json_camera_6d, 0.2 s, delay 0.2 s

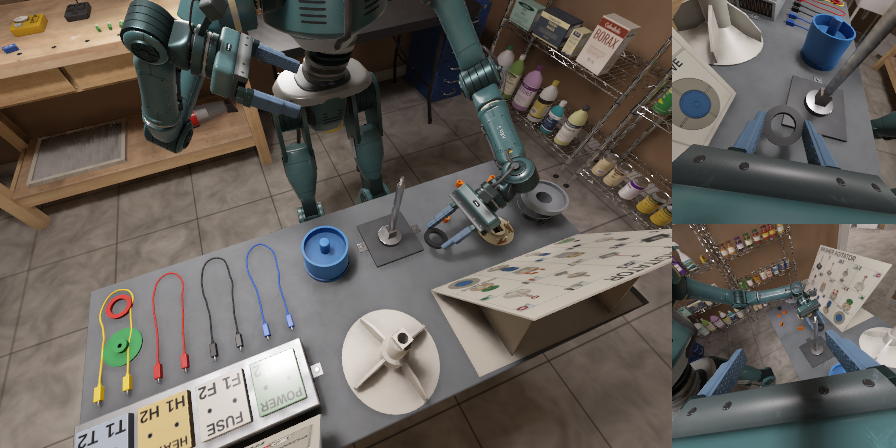R -75 -233 507, 90 17 41, 7 86 -51, 110. L 245 26 709, -71 62 35, -41 -76 51, 51. Base. Camera 676, -3 -55 -83
{"right": {"position": [-0.075, -0.233, 0.507], "rotation": [0.437, -0.487, -0.756, 0.070, 0.857, -0.511], "gripper": 0.110}, "left": {"position": [0.245, 0.026, 0.709], "rotation": [-0.577, -0.214, -0.788, -0.411, -0.758, 0.507], "gripper": 0.051}, "base": [0.000, 0.000, 0.000]}

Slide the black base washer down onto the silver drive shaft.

{"right": {"position": [-0.075, -0.233, 0.507], "rotation": [0.437, -0.487, -0.756, 0.070, 0.857, -0.511], "gripper": 0.110}, "left": {"position": [0.224, -0.036, 0.629], "rotation": [-0.549, -0.104, -0.829, -0.566, -0.683, 0.461], "gripper": 0.048}, "base": [0.000, 0.000, 0.000]}
